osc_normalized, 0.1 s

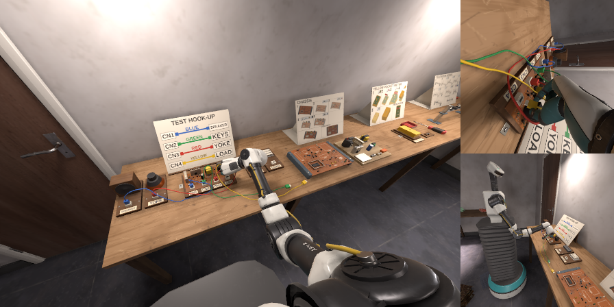R 592 -194 66, 65 5 -76, -8 100 -1, 5, tips 15 32 124, 16 60 125, 7 44 65, -10 41 58, -21 40 52. Base. Head -20 42. Camera 78 -32 694, 69 -25 -68, -34 -94 0

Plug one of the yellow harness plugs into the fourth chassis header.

[0.001, -0.004, -0.005, 0.017, -0.041, -0.043, 1.00, 0.000, 0.000, 0.000, 0.000, 0.000, 0.000, 0.000, 0.000, 0.000, 0.000, 0.000, 0.000, 0.000, 0.000, 0.000, 0.000, 0.000, 0.000, 0.000, 0.000]
